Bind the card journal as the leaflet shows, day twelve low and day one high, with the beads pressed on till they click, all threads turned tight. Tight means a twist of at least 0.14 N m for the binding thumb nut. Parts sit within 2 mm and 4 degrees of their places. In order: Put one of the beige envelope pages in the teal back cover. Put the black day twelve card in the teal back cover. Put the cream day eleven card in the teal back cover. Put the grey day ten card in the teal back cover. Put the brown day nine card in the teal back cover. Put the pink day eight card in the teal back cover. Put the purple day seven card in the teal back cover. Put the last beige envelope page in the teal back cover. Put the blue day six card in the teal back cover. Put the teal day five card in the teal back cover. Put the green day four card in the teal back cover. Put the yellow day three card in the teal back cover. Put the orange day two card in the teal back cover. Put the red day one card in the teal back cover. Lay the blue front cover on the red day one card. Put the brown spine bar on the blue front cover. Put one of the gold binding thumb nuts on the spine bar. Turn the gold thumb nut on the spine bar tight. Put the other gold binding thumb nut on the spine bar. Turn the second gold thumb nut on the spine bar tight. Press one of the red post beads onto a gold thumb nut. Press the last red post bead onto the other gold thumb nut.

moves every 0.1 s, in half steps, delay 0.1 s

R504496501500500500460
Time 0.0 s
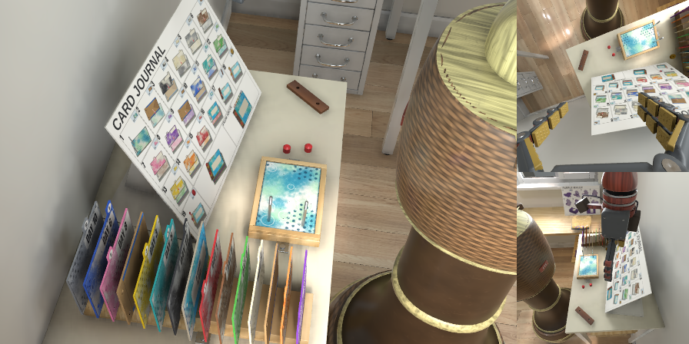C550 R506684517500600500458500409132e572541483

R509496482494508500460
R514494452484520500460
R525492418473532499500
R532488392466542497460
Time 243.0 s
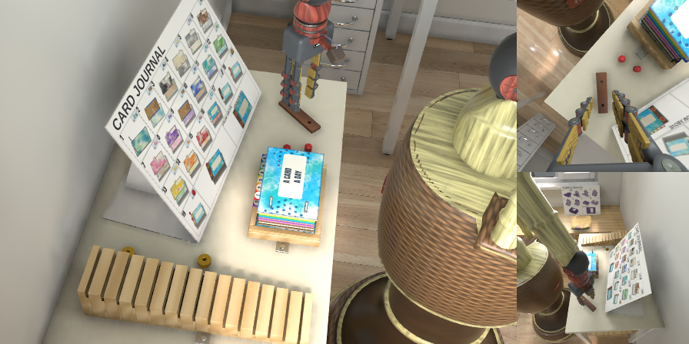C550 R535753515500600500423500437040e581595484

hold
hold
R501498502
hold
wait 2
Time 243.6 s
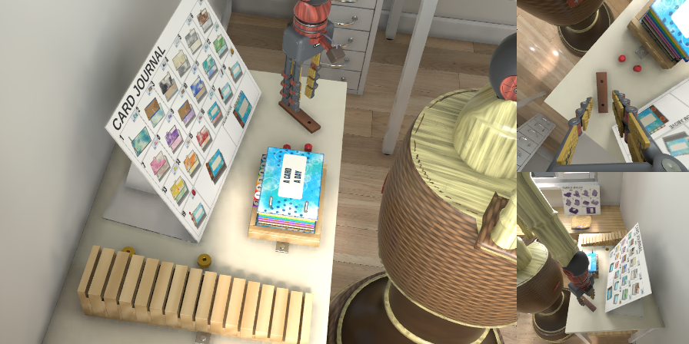C550 R535753515500600500423500437040e581595485

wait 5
R504512499
R505528497
R505538497
R502536499
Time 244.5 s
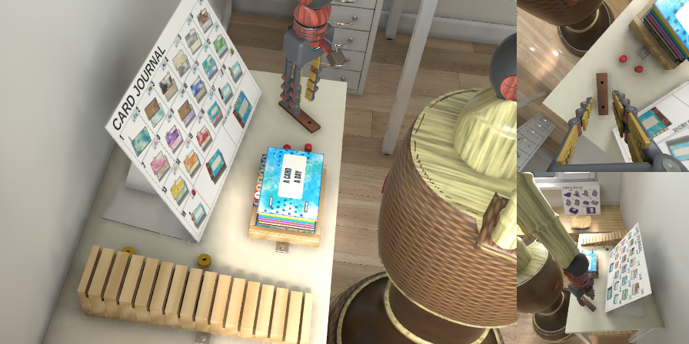C550 R535757515500600500423500437040e578598487

R504532499
R504524501
R504512501
hold
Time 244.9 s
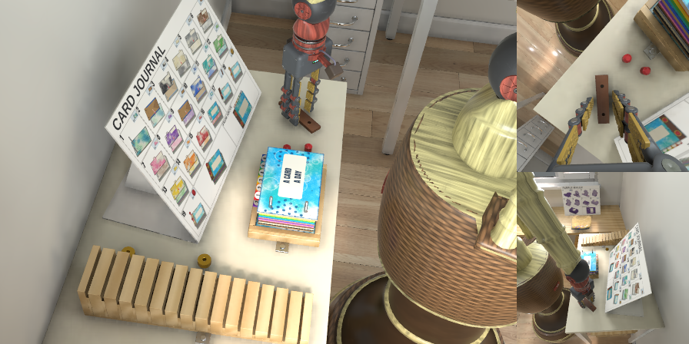C550 R535764515500600500423500437040e574601489

hold
hold
R500496500500500500460
hold
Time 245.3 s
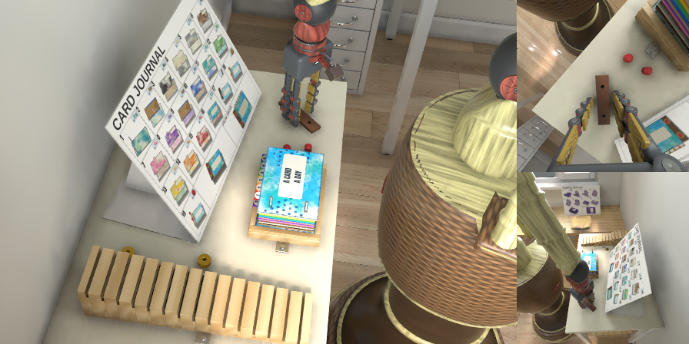C550 R535764515500600500423500437040e574601489

hold
R502498499
hold
hold
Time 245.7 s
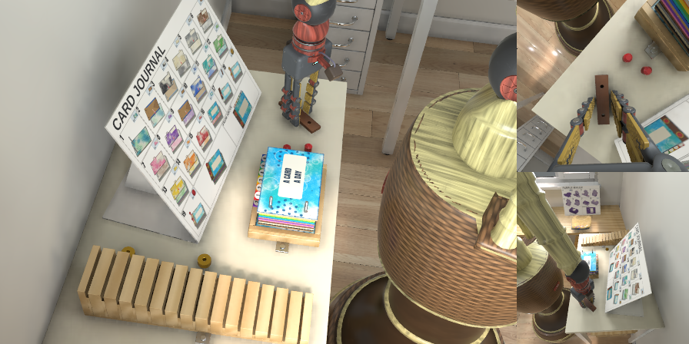C550 R535764515500600500423500437027e574601489

hold
hold
hold
hold
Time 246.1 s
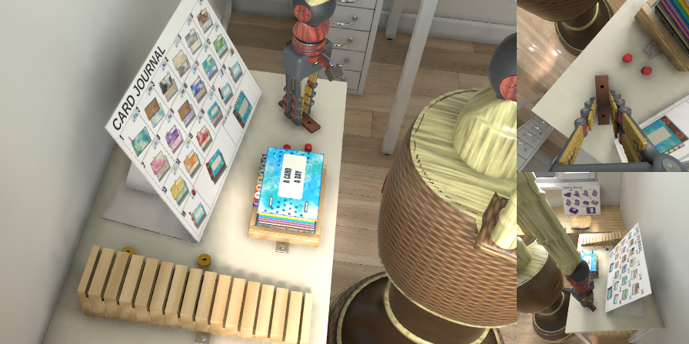C550 R535764515500600500423500437025e574601489

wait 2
R502478500
R501460496500498500500
R498450475500490500500
R497454448500478500500
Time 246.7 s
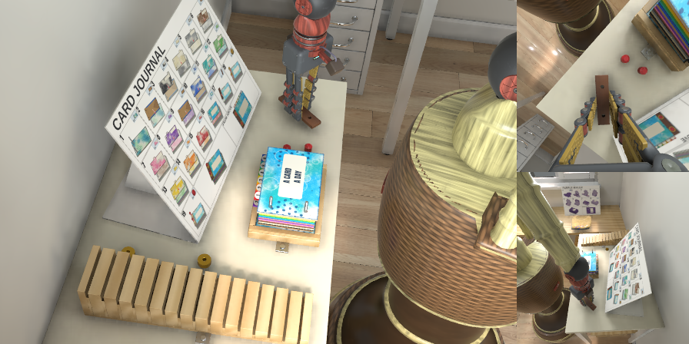C550 R535758513500600500424500435025e578597485

R491448421500466500500
R487438404498460500500
R486432393498454500500
R487434389498452500500
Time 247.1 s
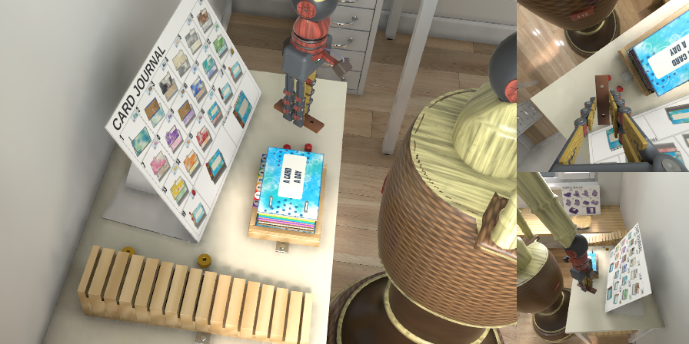C550 R532746494500600501445501416025e586590472

R488442387496452499500
R489450384496454499500
R486462379496460501500
R486472377496466501500
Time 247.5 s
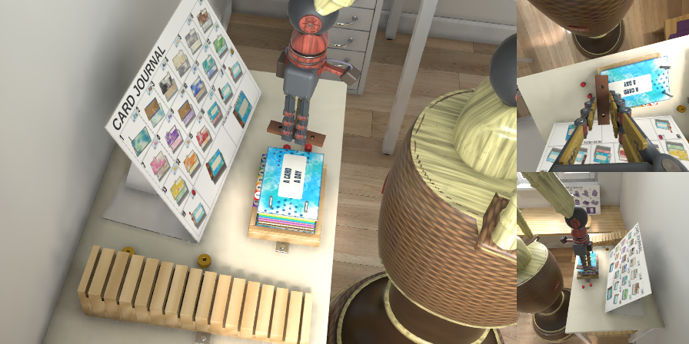C550 R529736469500600502475502403025e594585461

R487486381496476499500
R490496392496486499500
R494506420
R497508448496498501500
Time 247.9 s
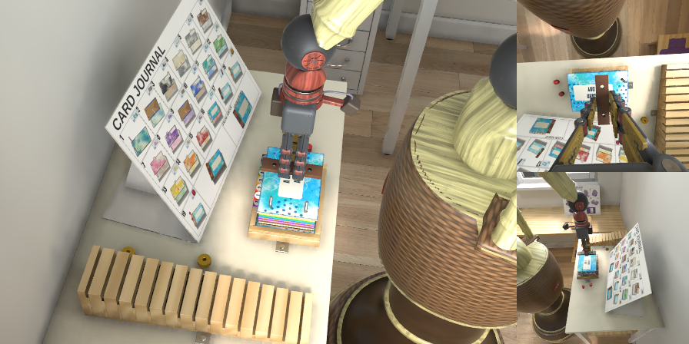C550 R527735448500600502487502401025e593585455

R498506475
hold
R502498500498500500500
hold
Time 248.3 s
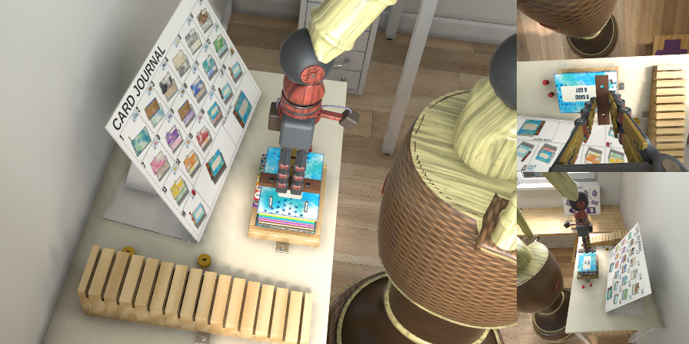C550 R526736444500600500487500401025e591585454

hold
hold
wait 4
R502502490
R504506478
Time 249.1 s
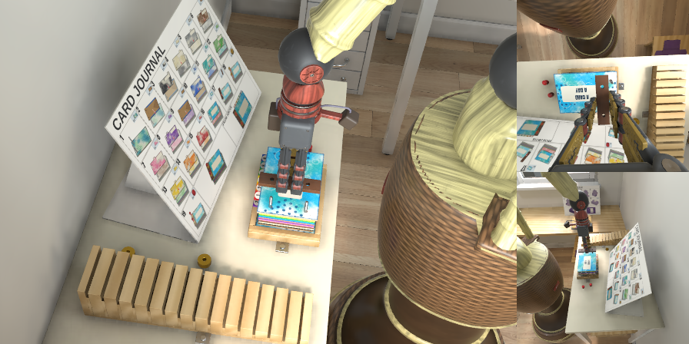C550 R526736443500600500487500401025e591585454

R503508472
R502508476500500500500
R502510486
R501510496
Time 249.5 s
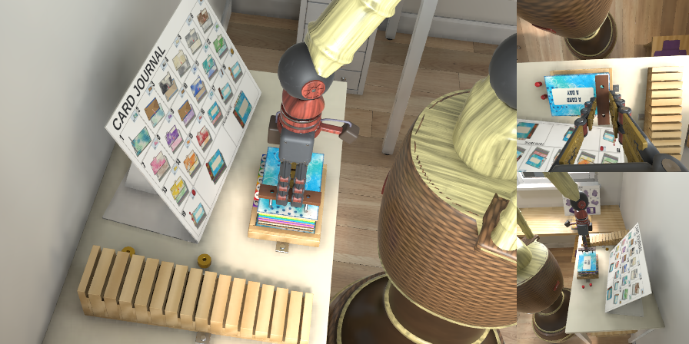C550 R526739438500600501487501401025e588587452

R502510500
R501508502
hold
hold
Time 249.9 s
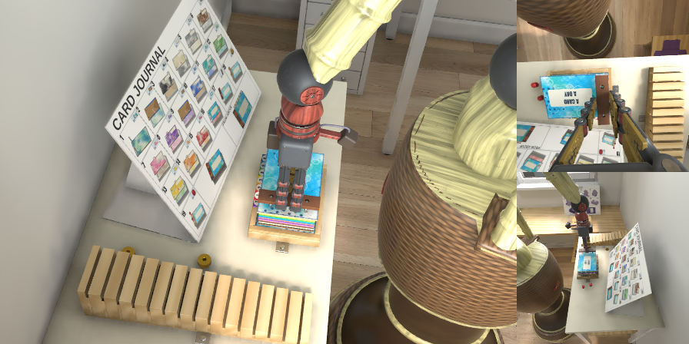C550 R526741439500600500487500401025e587588452

hold
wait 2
R504508501
R504518501
R502522500
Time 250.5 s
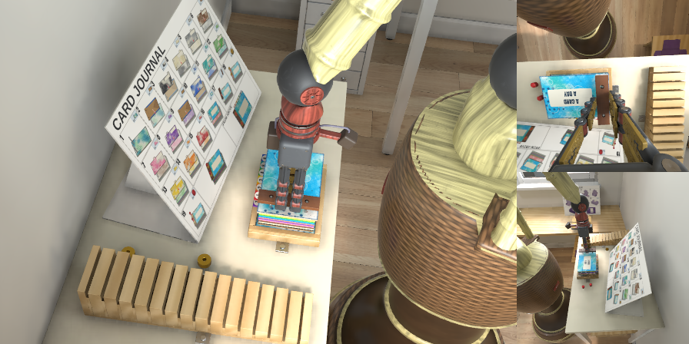C550 R526742439500600500487500401025e585589451

R502516500
R504512501
R504506501500500500511
hold
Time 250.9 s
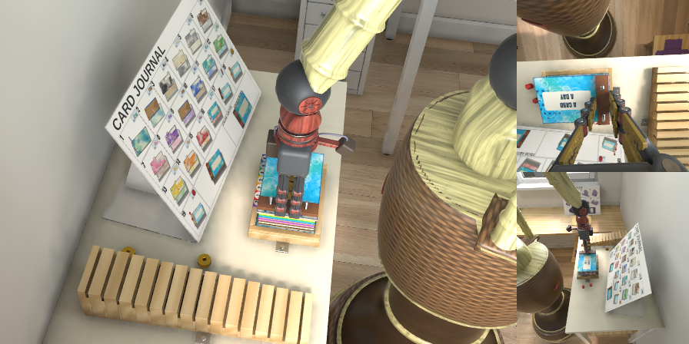C550 R526746439500600500487500401025e582590451

R502498500
hold
hold
hold
